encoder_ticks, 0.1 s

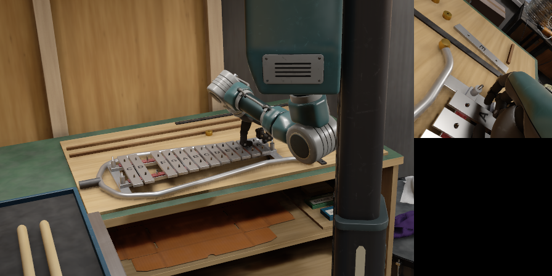R joints -14 -1 45 113 -29 -108 97, 150 -466 35, 2 -4 -100, -86 -52 0, 18, tips 17 23 107, 17 70 108, 6 43 68, -10 43 59, -22 41 53. Torso joints 830. Base. Camera -10 1125 692, 18 -91 -37, -98 -17 -5
1893,2041,2557,3339,1718,816,3152,18,17,23,107,17,70,108,6,43,68,-10,43,59,-22,41,53,830,0,0,2048

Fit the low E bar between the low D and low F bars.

1893,2041,2558,3339,1718,816,3152,18,17,24,107,17,70,108,6,43,72,-10,43,61,-22,41,55,830,0,0,2048
